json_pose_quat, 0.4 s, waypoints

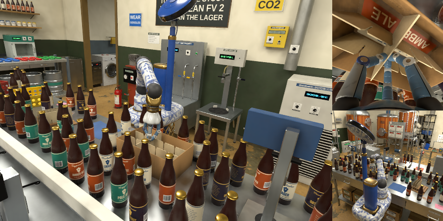R 465 418 125, 4 -2 -100, 1 100 -2, 0, tips 0 -10 146, 5 4 146, -5 4 145. Base. Camera 1209 1028 632, -77 -54 -34, -59 81 5
{"arm": {"position": [0.465, 0.418, 0.125], "rotation": [0.021, 0.005, 1.000, -0.010], "gripper": 0.000, "thumb": [0.000, -0.010, 0.146], "index": [0.005, 0.004, 0.146], "middle": [-0.005, 0.004, 0.145]}, "base": [0.000, 0.000, 0.000]}

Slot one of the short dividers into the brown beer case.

{"arm": {"position": [0.466, 0.418, 0.110], "rotation": [0.022, 0.005, 1.000, -0.009], "gripper": 0.018, "thumb": [0.000, 0.010, 0.133], "index": [-0.018, -0.011, 0.126], "middle": [0.018, -0.010, 0.126]}}
